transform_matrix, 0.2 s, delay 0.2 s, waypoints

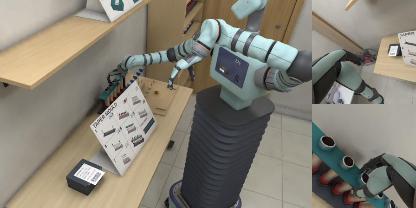R 421 -575 134, 1 -5 -100, 63 -77 4, 40, tips 13 12 105, 18 64 106, 4 65 105. L 440 113 551, 0 0 -100, -100 0 0, 81, tips 13 10 103, 18 -89 104, 3 -90 105. Base. Camera 949 743 1067, -43 -67 -61, -86 51 5
right matrix: 0.773 0.635 0.008 0.421 0.634 -0.772 -0.049 -0.575 -0.025 0.043 -0.999 0.134; gripper: 0.040; thumb: 0.013 0.012 0.105; index: 0.018 0.064 0.106; middle: 0.004 0.065 0.105
left matrix: 0.001 -1.000 -0.003 0.440 -1.000 -0.001 0.004 0.113 -0.004 0.003 -1.000 0.551; gripper: 0.081; thumb: 0.013 0.010 0.103; index: 0.018 -0.089 0.104; middle: 0.003 -0.090 0.105
base: 0.000 0.000 0.000

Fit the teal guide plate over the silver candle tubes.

right matrix: 0.774 0.634 0.006 0.421 0.633 -0.772 -0.051 -0.576 -0.028 0.043 -0.999 0.124; gripper: 0.025; thumb: 0.014 0.024 0.103; index: 0.018 0.056 0.104; middle: 0.004 0.061 0.104
left matrix: 0.000 -1.000 -0.001 0.440 -1.000 0.000 0.001 0.113 -0.001 0.001 -1.000 0.551
